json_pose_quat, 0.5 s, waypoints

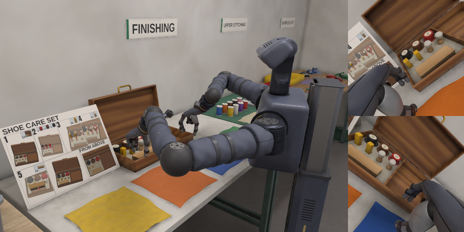R 429 -149 123, 2 1 -100, 95 -31 1, 50, tips 15 14 124, 23 79 126, 6 79 125, -10 40 66, -21 39 59. L 562 126 116, -1 -7 -100, -89 45 -3, 50, tips 15 -14 124, 24 -80 126, 6 -79 125, -10 -41 66, -21 -38 59. Base. Camera 85 1201 680, 28 -90 -33, -95 -31 3
{"right": {"position": [0.429, -0.149, 0.123], "rotation": [0.001, -0.810, -0.586, -0.011], "gripper": 0.050, "thumb": [0.015, 0.014, 0.124], "index": [0.023, 0.079, 0.126], "middle": [0.006, 0.079, 0.125], "ring": [-0.010, 0.040, 0.066], "little": [-0.021, 0.039, 0.059]}, "left": {"position": [0.562, 0.126, 0.116], "rotation": [0.021, 0.524, -0.851, 0.028], "gripper": 0.050, "thumb": [0.015, -0.014, 0.124], "index": [0.024, -0.080, 0.126], "middle": [0.006, -0.079, 0.125], "ring": [-0.010, -0.041, 0.066], "little": [-0.021, -0.038, 0.059]}, "base": [0.000, 0.000, 0.000]}

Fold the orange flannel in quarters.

{"right": {"position": [0.385, -0.004, 0.079], "rotation": [0.013, -0.796, -0.604, -0.038], "ring": [-0.010, 0.041, 0.066]}, "left": {"position": [0.464, 0.204, 0.074], "rotation": [0.028, 0.516, -0.855, 0.034], "ring": [-0.010, -0.041, 0.065]}}
